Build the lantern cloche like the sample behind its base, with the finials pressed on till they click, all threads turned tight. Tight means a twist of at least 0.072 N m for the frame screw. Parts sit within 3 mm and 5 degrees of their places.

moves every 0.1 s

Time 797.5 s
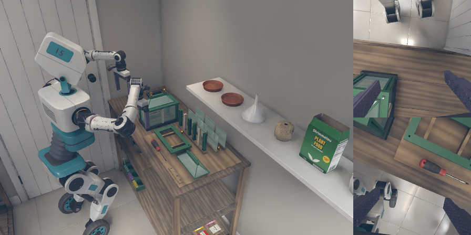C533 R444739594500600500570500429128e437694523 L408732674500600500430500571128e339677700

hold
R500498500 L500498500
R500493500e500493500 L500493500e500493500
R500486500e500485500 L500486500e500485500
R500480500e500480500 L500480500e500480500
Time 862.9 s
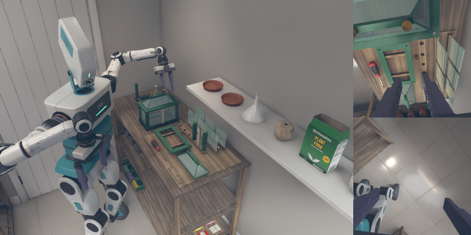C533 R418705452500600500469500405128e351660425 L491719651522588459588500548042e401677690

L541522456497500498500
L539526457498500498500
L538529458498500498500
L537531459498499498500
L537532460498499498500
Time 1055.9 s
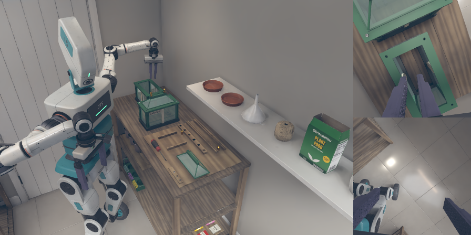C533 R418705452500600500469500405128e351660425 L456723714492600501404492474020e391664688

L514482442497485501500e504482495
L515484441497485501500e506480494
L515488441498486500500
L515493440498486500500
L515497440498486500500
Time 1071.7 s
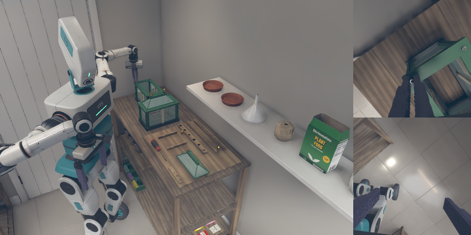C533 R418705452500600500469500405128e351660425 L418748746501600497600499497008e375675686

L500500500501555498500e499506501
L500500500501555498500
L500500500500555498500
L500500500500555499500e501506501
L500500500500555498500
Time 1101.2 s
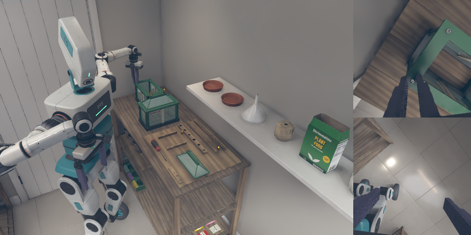C533 R418705452500600500469500405128e351660425 L418748746501600498598498479018e374676686

L500500500499451501482
L500500500500468501500
L500500500500487501500
L500500500
hold
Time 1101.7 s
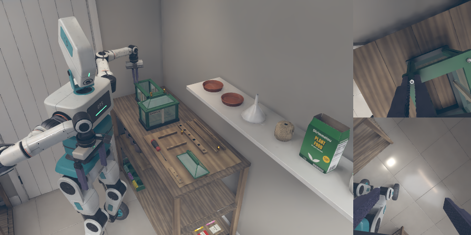C533 R418705452500600500469500405128e351660425 L418748746501600497596500528008e375675686

hold
hold
hold
L500500500500523499500
L499500500500546499500e499507500
L499500500501554498500
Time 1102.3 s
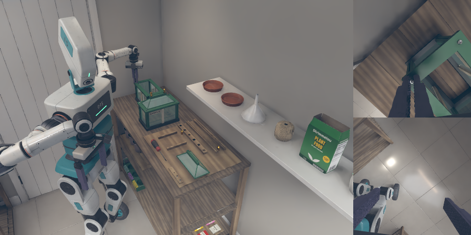C533 R418705452500600500469500405128e351660425 L418748746501600497599498484008e375676686

L500500500501554498500
L500500500500554499500
L500500500500555499500e502503501
L500500500500555498500
L500500500500555498500
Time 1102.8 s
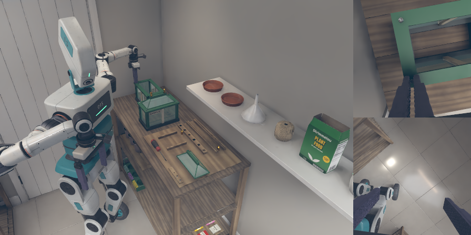C533 R418705452500600500469500405128e351660425 L418748746501600497536497407008e375677686

L499500500500555498500e499506500
L499500500500555498500
L500500500500554498500
L500500500500555499500
L500500501500555499500e503502501
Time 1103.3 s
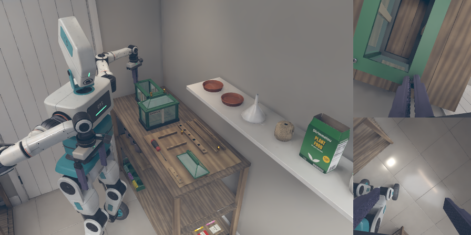C533 R418705452500600500469500405128e351660425 L418748746501600497438498422008e375678686

L500500501500555499500
L500500500500555498500
L500500500500555498500e500502500
L500500500500553499500
L500500500501548499510
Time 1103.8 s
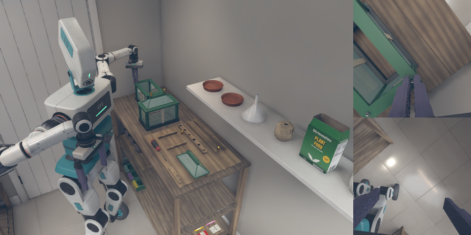C533 R418705452500600500469500405128e351660425 L418748746500600497401501511008e375679686

L500500501500531499500
L500500500500513499500
L500500500500504500500e499505500
Le500504500
hold
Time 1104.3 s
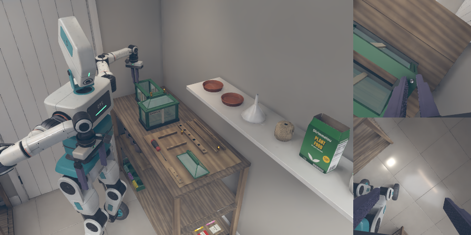C533 R418705452500600500469500405128e351660425 L418748746500600497405501531018e375680686

hold
hold
hold
hold
L500500500500475501500
L500500500500450501500
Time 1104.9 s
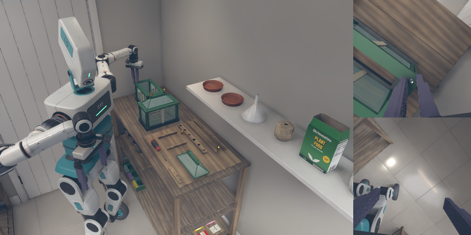C533 R418705452500600500469500405128e351660425 L418748746500600497401501517018e375680686

L500500500500442501500e499500500
L499500500499441502500
L500500500499441502500
L500500499500441502500e498500499
L500500499500441501500
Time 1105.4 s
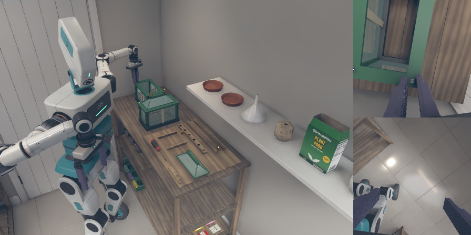C533 R418705452500600500469500405128e351660425 L418748746500600497441498419018e375679686

L500500500500441501500
L500500500499441501500
L500500499499441501500e499499500
L500500499500441502500
L500500500500442502500
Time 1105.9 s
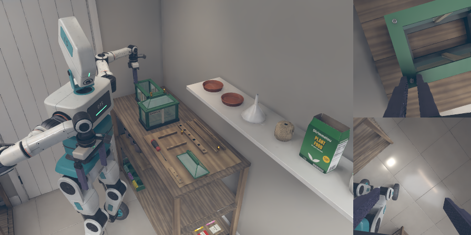C533 R418705452500600500469500405128e351660425 L418748746501600497547497412018e374678686

L501500500500442502500e501497500
L501500500500441501500
L501500500500442501500
L500500500499447501482e500499500
L501500500499467501500
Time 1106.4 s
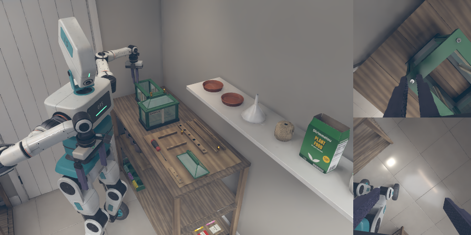C533 R418705452500600500469500405128e351660425 L418748746501600497600499499018e374676686

L500500500500487501500
L499500500500496500500
L500499500500499500500
hold
hold
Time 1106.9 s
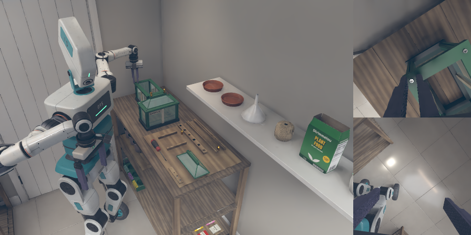C533 R418705452500600500469500405128e351660425 L418748746501600497599499511018e375676686

hold
hold
hold
L499500500500525499500
L499500500500550498500
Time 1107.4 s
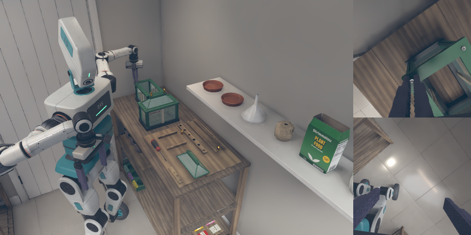C533 R418705452500600500469500405128e351660425 L418748746501600497600499496007e375676686

L499500500501558498500
L500500500501558498500e498507500
L500500500500559498500
L500500501500559498500
L500501501501559498500
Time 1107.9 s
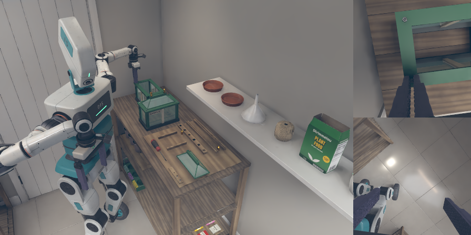C533 R418705452500600500469500405128e351660425 L418748746501600497541496409007e375678686

L499501501501559498500e499504500
L499500501500559499500
L500500501500559499500
L500501501501559499500e501503501
L500501501501559498500
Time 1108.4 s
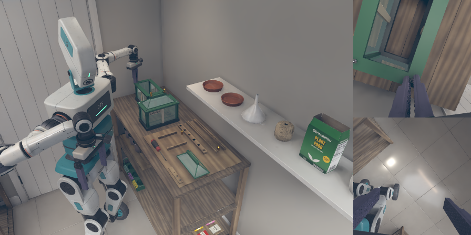C533 R418705451500600500469500405128e351660425 L418748746501600497437498423007e375679686

L500501501500559498500
L500500501500559499500e501503500
L500500501501559499500
L500500500501555498500
L499500500500535499500
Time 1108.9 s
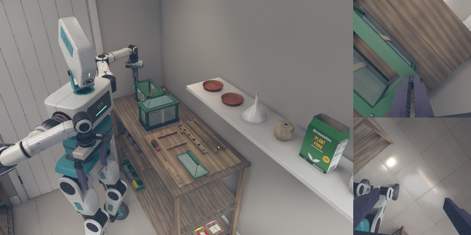C533 R418705452500600500469500405128e351660425 L418748746501600497402502520008e375680686

hold
L499500500500502501500
hold
L499500500500500500518
hold
L499499500
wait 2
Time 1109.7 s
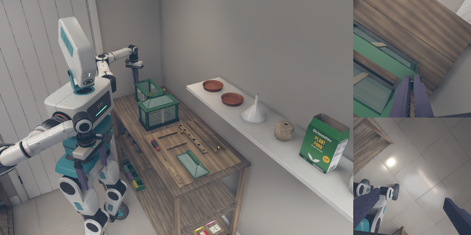C533 R418705452500600500469500405128e351660425 L418748746501600497405502532007e375680686

hold
hold
hold
hold
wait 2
L500496500
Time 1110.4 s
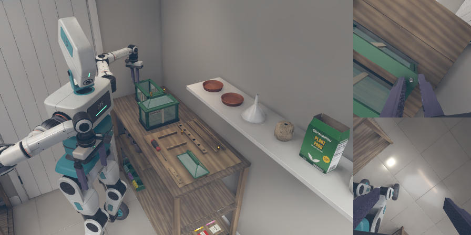C533 R418705452500600500469500405128e351660425 L418748746501600497405502531025e375680686

L500490499500499500495
L503484492500498500500
L508480482500496500500e490494496
L515480466499493500500e484495493
L521482452499490500500e483496493
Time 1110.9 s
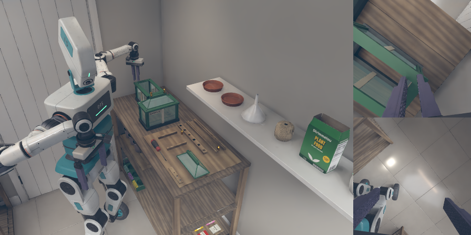C533 R418705452500600500469500405128e351660425 L422739738501600497403502525020e371676684

L524484446499488500500e485494493
L524484445498488499500e490494495
L524484445498488499500
L524484445498488499500
L524484445497488499500
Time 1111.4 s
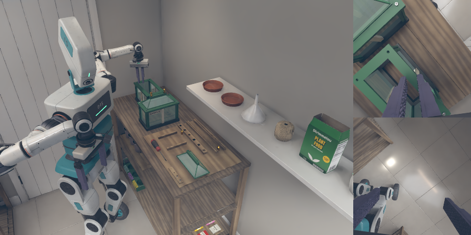C533 R418705452500600500469500405128e351660425 L435730709502600497400502503020e365673681

L525484445497488499500
L525484445498488500500e512495505
L525484445498488500500e517496507
L525485445498488499500
L524487444498487499500
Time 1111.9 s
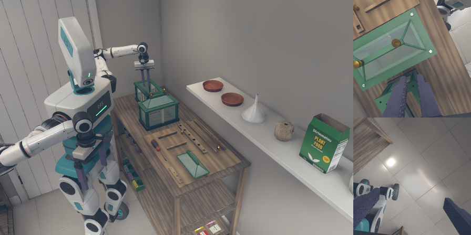C533 R418705452500600500469500405128e351660425 L448721679504600496402503480020e372669684

L524490443498487499500
L524494443498487500500
L524500443498487500500
L523505443498487500500
L521511443498486500500e557512505
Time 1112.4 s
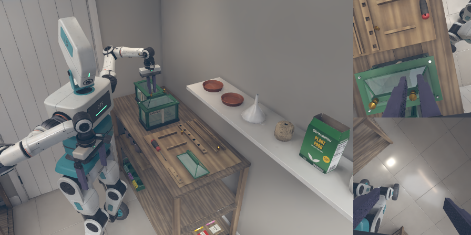C533 R418705452500600500469500405128e351660425 L461719649505600496410503456020e394666688

L520515443499486500500e564520502
L520520445499486500500e569528495
L518523446499486500500
L517525447499486500500
L517526447499486501500
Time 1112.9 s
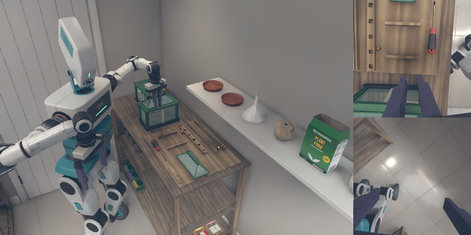C533 R418705452500600500469500405128e351660425 L471730619505600497425502434020e432684683

L516526447499486501500e558542459
L516525447500486501500e549524459
L516525447500487500500e541512460
L517525447499487500500e535508460
L517526447499486500500e531511457
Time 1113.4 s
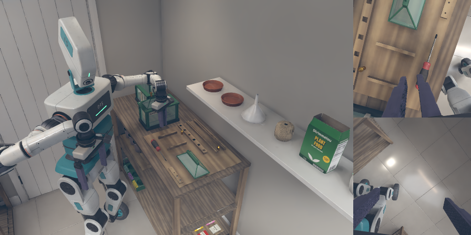C533 R418705452500600500469500405128e351660425 L481744590503600499444501417020e459698661

L516526448500486501500e528507455
L516526448499487501500e523507454
L517526448499487500500e518511453
L516527448499486500500e514513451
L517526447499486500500
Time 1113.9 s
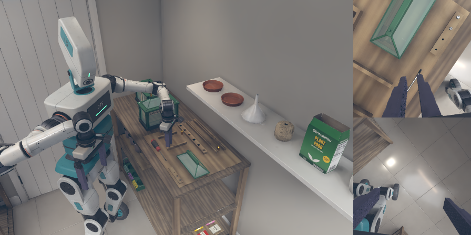C533 R418705452500600500469500405128e351660425 L490759562501600500467500406020e472704634

L517526447499486500500
L517526448499486500500
L516526449499487500500
L516524452499488500500
L513519463499490500500
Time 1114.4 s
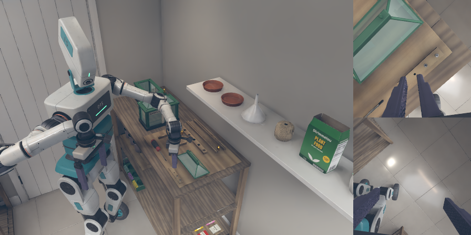C533 R418705452500600500469500405128e351660425 L498773534500600501491501400020e473708604

L509512476499493500500
L506506489
hold
L501500500499500499500
hold
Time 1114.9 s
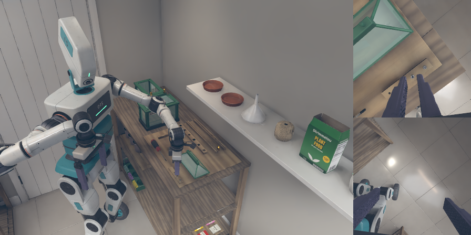C533 R418705452500600500469500405128e351660425 L501776527500600500498500400020e471708596

hold
L500504500
L500507500
L500511500
L500514499
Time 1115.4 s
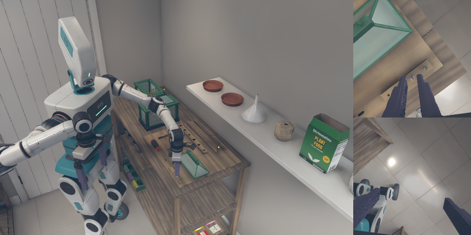C533 R418705452500600500469500405128e351660425 L501779527500600500498500400020e471710596

L500513500
L500508500500500499480
L500504500
L500502500500500500500
hold
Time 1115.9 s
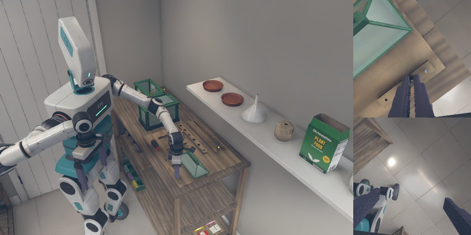C533 R418705452500600500469500405128e351660425 L501783527501600500497500400008e470711596

hold
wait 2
L500496500
L500491501
L500482504500499500500
L498476511500496500500
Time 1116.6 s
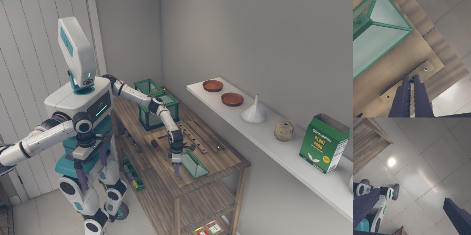C533 R418705452500600500469500405128e351660425 L501778528501600500498500400008e471710597

L494474529500491500500
L491474547500486501500
L489475556500484501500
L488475557501484501500
L487475556501484502500
